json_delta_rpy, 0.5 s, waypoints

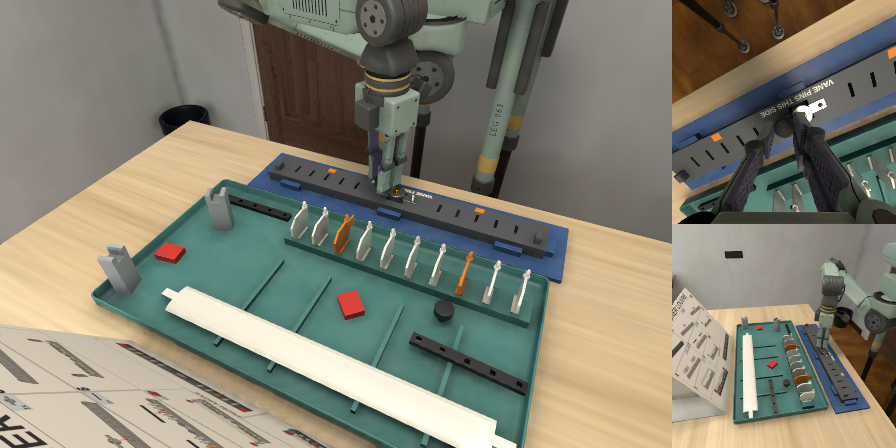R 498 55 66, 0 0 -100, 34 94 0, 24. Base. Camera 1009 312 468, -61 -42 -67, -55 83 -2

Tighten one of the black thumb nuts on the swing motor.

{"arm": {"position": {"x": -0.2, "y": 0.9, "z": 0.7}, "rotation": {"roll": 0.1, "pitch": 0.2, "yaw": -69.3}, "grip": 0.15}, "base": {"forward": -0.4, "left": 0.4, "turn_left": 0.0}}
